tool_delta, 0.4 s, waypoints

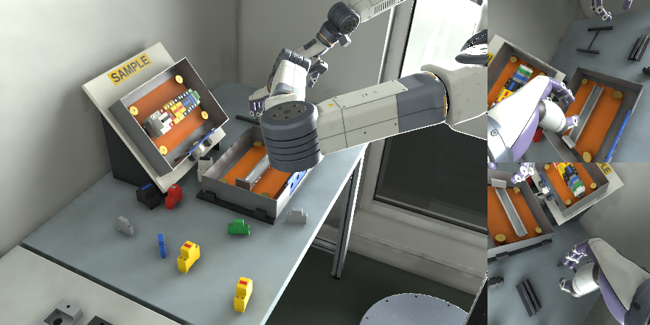R 183 658 1321, 1 100 0, -100 1 -8, 26, tips 15 26 124, 24 67 125, 7 67 125, -10 40 66, -22 39 59. L 74 655 1075, 3 100 -6, 50 -7 -87, 26, tips 16 -26 124, 24 -68 125, 6 -68 125, -10 -40 66, -21 -39 59. Base. Camera 837, 0 59 81, 100 0 0

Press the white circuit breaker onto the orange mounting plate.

R500500500500500500499t500500500m500500500r500500500l500500499 L500500500500500500523t499525501i496473501m499522472r500500500l500500499 B500500500
